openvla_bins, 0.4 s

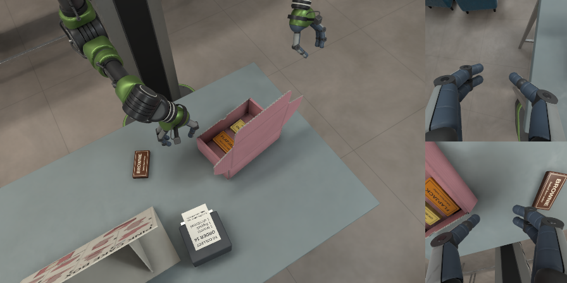R -107 -14 1035, 3 46 89, -96 25 -9, 57, tips 0 -37 145, 12 36 146, -12 37 146. L 344 -323 1124, 47 68 56, -79 61 -8, 45, tips 0 32 146, 12 -30 147, -12 -30 147. Base. Camera 1004, -4 -48 -87

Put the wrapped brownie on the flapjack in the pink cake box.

66 154 133 132 139 154 115 128 128 128 128 128 128 128 128 128 128 128 128 128 128 128 91 128 128 128 128 128 128 128 128 128 128 128 128
